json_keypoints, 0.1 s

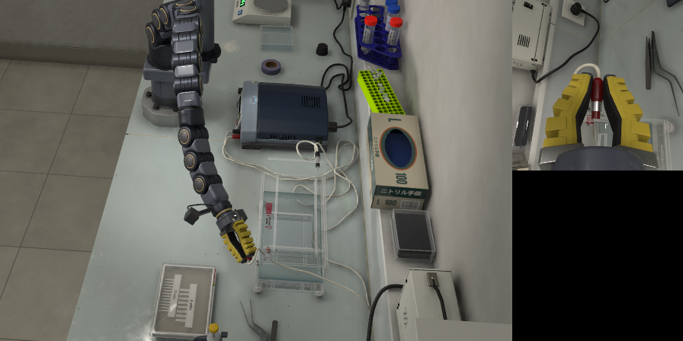R 659 258 983, 80 53 -30, -1 -48 -88, 6. Camera 1556 280 2105, -71 -1 -70, -5 100 4
{"arm": {"points": [563.2, 194.5, 1018.6, 658.8, 263.9, 994.0, 658.6, 251.6, 971.6]}}

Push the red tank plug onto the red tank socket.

{"arm": {"points": [576.7, 207.4, 1015.1, 671.8, 277.2, 991.0, 671.9, 268.1, 973.1]}}
